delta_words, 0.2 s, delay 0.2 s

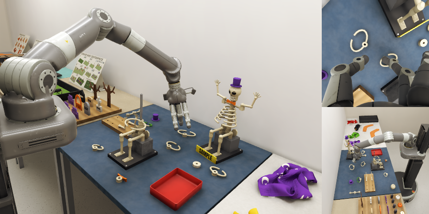R 127 514 1139, 22 97 -5, 3 -5 -100, 36, tips 0 -31 175, 30 124 157, 0 29 178, -30 125 157. Base. Camera 636, 2 37 93, 100 -5 0

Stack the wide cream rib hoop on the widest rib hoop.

R right 35 down 47 away 40 ccw 1 tipright 2 open 1t500500500i500500500m500501500r500501500 B500500500
